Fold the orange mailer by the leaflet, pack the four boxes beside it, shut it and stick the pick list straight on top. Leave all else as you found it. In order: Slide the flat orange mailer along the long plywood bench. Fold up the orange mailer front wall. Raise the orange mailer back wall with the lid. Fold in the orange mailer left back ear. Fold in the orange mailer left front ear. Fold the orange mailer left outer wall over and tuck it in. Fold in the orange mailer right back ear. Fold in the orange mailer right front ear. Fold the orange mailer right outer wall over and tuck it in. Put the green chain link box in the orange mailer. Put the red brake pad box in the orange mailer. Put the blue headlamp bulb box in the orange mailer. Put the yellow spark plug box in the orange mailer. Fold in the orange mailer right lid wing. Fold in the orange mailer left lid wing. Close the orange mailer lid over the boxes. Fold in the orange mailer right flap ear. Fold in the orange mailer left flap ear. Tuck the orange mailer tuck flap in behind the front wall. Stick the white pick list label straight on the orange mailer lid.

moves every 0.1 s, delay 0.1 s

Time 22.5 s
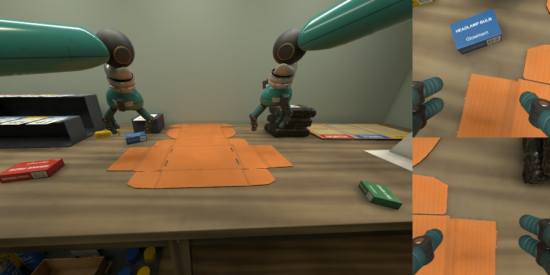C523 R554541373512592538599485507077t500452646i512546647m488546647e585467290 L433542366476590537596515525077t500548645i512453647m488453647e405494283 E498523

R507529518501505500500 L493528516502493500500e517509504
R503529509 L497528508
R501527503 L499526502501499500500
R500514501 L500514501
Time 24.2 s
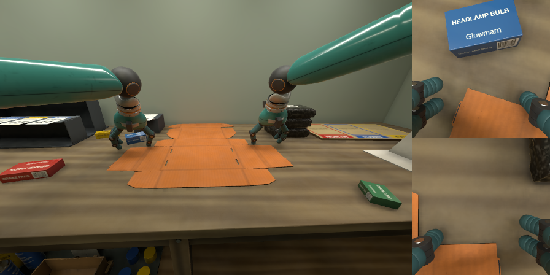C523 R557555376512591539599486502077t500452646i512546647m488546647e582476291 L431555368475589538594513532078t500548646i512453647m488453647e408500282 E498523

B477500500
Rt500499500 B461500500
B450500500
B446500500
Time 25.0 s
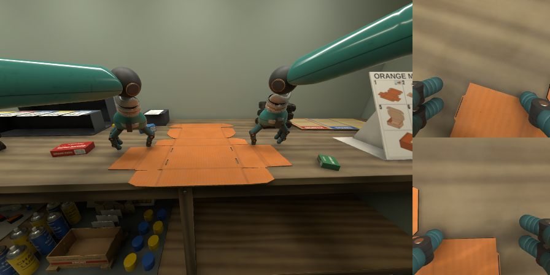C523 R557555376513591539599486502077t500452645i512546647m488546647e582477293 L431555368475589538594513532077t500548646i512453647m488453647e408501283 E498523

hold
hold
hold
hold
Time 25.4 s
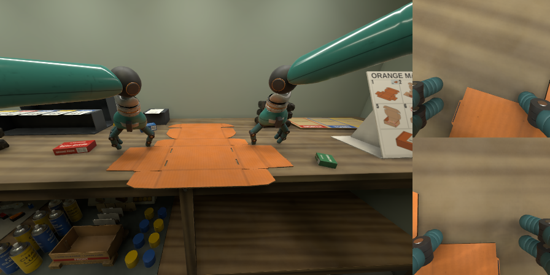C523 R557555376512591539599486502077t500452645i512546647m488546647e582476291 L432555368475589538594513531076t500547645i512453647m488453647e408500282 E498523

hold
Rt500500501 Lt500501501
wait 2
R498482505499500500500 L504482503501503501500t500494500i500508500m500508500
R492466506497499500500 L509466504502506501500t500489500i500512500m500512500
R476470498495498501500 L515469496504511503500i500512500m500512500
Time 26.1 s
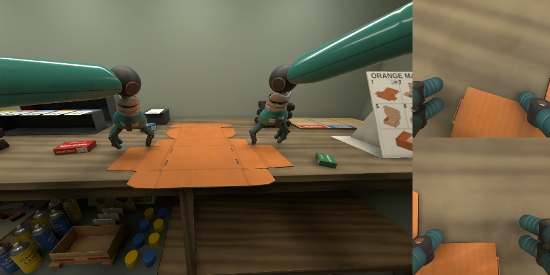C523 R556550377512592538599486503077t500452646i512546647m488546647e582472292 L433550368476589540595513529070t500544646i512457647m488457647e406497282 E498523

R462493485491497502500 L518491483505515504500t500489500i500512500m500512500
R455503481489497502500e474500507 L518502477506517504500t500488500i500512500m500512500
R454501481489497502500 L519500478506518504500t500497499i500502500m500502500
R455502480489497502500 L519500479506518504500t500488497i500509498m500509498e482502488
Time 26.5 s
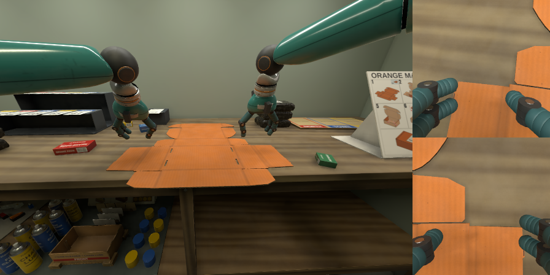C523 R540546371508596526599490508077t500452646i512546647m488546647e572472295 L440544362481583552598517508041t500530646i512472647m488472647e398500277 E498523

R455503480489497503500 L520501479506517504500t500497499i500502499m500502499e484501489
R455503480489497503500 L519501478506517504500t500488497i500509498m500509498e485502489
R455505480489497502500 L518501478506518504500t500500501i500501501m500501501e486503489
R460509482490497502500 L518501479506518504500t500495499i500504500m500504500e487502489
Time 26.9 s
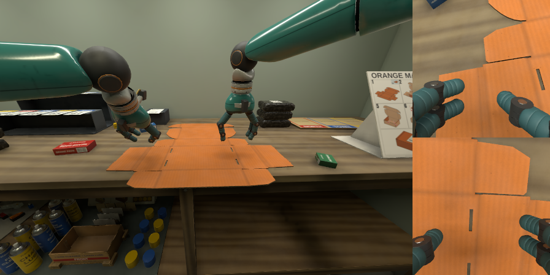C523 R520547362503599510599496514077t500452646i512546647m488546647e557474296 L449544352492577564596524484027t500521644i512477645m488477645e391500272 E498523

R467514485492498502500 L519501479506517504500t500504502i500498501m500498501
R480521491495498501500 L519501479506517504500
R491524496 L519501479506518504500
R498516499 L518500479506518504500
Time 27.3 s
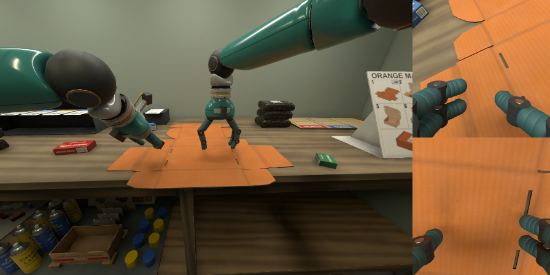C523 R508554357500600500598500518077t500452646i512546647m488546647e546481295 L457544343505570571587532462030t500524645i512477646m488477646e387501268 E498523

L518500479506518504500
L519500479506517504500e492498493
L518501479506517504500e492498494
L518500479507518504500e492498494
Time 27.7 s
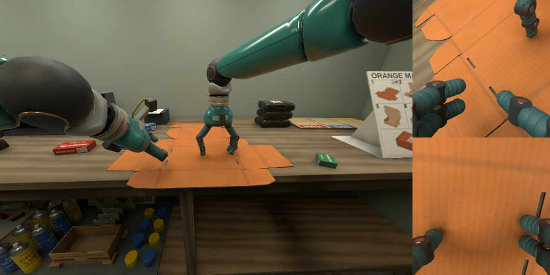C523 R507556357500600500598500518077t500452646i512546647m488546647e546482295 L466543334520563575572542445031t500525646i512476646m488476646e383501265 E498523

L518501479506518504500
L519499480506518504500
L518501481506518504500
L515504483506517504500
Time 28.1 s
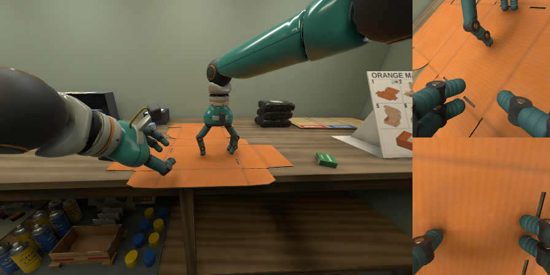C523 R507556357500600500598500518078t500452646i512547647m488547647e546481295 L474543325537558573552552433031t500525646i512476646m488476646e380500263 E498523

L512508485506517504500
L509511487506518504500e493496493
L506514489507518504500e493495493
L503518492507518504500
